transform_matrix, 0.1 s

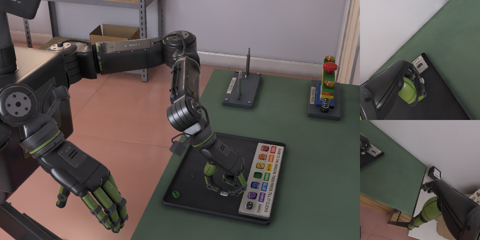R 384 -274 211, 0 0 -100, 100 0 0, 96, tips 15 -12 123, 21 106 124, 4 106 125, -13 107 122, -28 104 102. L 542 69 23, 3 0 -100, -100 1 -3, 5, tips 18 -32 106, 18 -60 108, 6 -45 63, -10 -41 57, -22 -42 51. Base. Camera 745 -843 789, -28 81 -52, 94 33 0
right matrix: -0.002 1.000 0.004 0.384 1.000 0.002 -0.001 -0.274 -0.001 0.004 -1.000 0.211; gripper: 0.096; thumb: 0.015 -0.012 0.123; index: 0.021 0.106 0.124; middle: 0.004 0.106 0.125; ring: -0.013 0.107 0.122; little: -0.028 0.104 0.102
left matrix: -0.006 -0.999 0.031 0.542 -1.000 0.006 0.003 0.069 -0.003 -0.031 -1.000 0.023; gripper: 0.005; thumb: 0.018 -0.032 0.106; index: 0.018 -0.060 0.108; middle: 0.006 -0.045 0.063; ring: -0.010 -0.041 0.057; little: -0.022 -0.042 0.051
base: 0.000 0.000 0.000

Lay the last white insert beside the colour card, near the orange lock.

right matrix: -0.001 1.000 0.005 0.384 1.000 0.001 -0.002 -0.274 -0.002 0.005 -1.000 0.211
left matrix: 0.269 -0.963 0.028 0.542 -0.963 -0.269 0.012 0.105 -0.004 -0.031 -1.000 0.030; gripper: 0.000; thumb: 0.018 -0.036 0.104; index: 0.019 -0.055 0.106
